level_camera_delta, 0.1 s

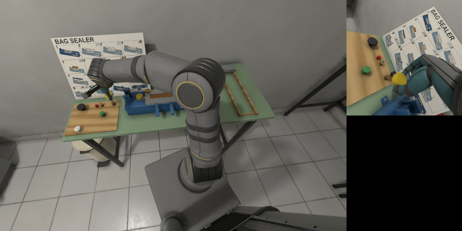R -294 460 413, -1 100 1, -60 -1 80, 17, tips 13 18 104, 12 58 105, 5 37 53. Base. Head -25 57. Camera 1373, 0 84 54, 100 0 0

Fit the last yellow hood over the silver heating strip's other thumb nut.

R562481510499500499485t501512498i501489497m500500500 B500500500
